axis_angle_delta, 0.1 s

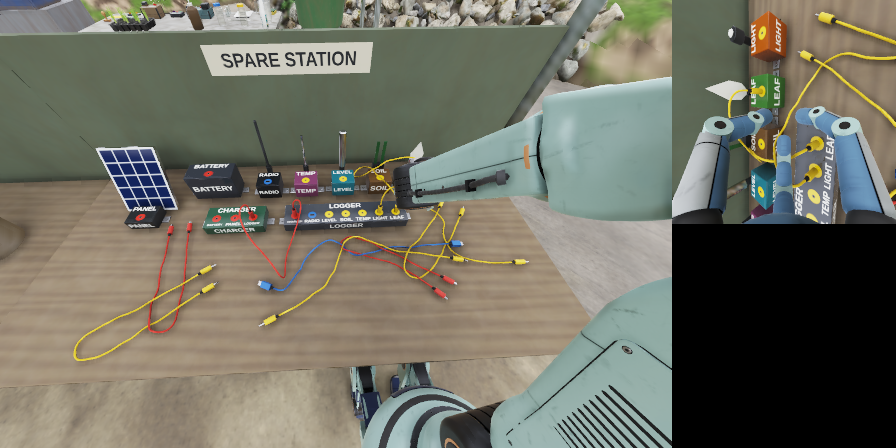R 486 -45 127, 61 -39 -69, -54 44 -72, 32, tips 0 -24 147, 21 12 147, -21 12 147. Base. Head -3 54. Camera 57 206 582, 58 -3 -81, -5 -100 0

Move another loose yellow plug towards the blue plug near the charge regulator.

position: 0.8 -5.2 -2.2; rotation: -0.63 0.42 -0.65 3.8; gripper: 3.2; thumb: 0.0 0.0 0.1; index: 0.0 0.0 0.0; middle: 0.0 0.0 0.0
base: 0.0 0.0 0.0
head: -0.1 -0.1
